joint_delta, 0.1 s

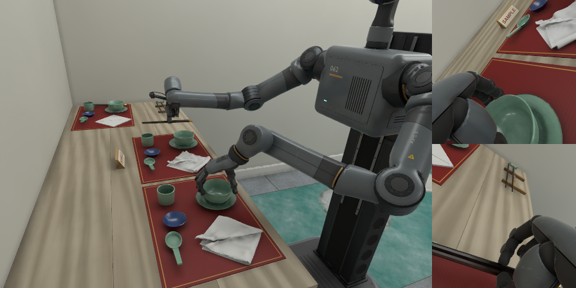R joints 34 37 -6 60 1 -100 99, 587 -568 860, 5 1 -100, -29 -96 -2, 3, tips 17 30 108, 25 54 110, 6 45 63, -14 43 56. L joints 37 31 -57 104 25 -66 40, 556 -19 831, 0 0 -100, -86 51 0, 88, tips 17 12 122, 28 -92 124, 6 -94 124, -16 -86 121. Torso joints 639. Base. Camera 838 639 1319, -35 -84 -42, -93 36 5

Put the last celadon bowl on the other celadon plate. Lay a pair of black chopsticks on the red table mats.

R512485485415494560535497t502504497i500495498m500500500r500500500 L500500500501500499500485t501487503i501509501m499504500r498501500 B500500500
